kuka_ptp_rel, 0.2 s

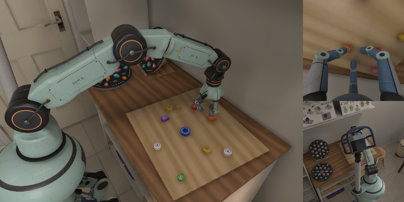R joints 15 52 57 3 63 -91, 615 -171 61, 0 1 -100, 26 97 1, 37, tips 0 -27 146, 23 13 147, -23 13 146. Torso joints 258. Base. Camera 66 -633 721, 37 66 -66, 85 -52 -5

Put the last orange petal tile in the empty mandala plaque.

PTP_REL {A1 1.04, A2 2.67, A3 -4.10, A4 -0.16, A5 1.48, A6 -1.11}
GRIP(37.3)
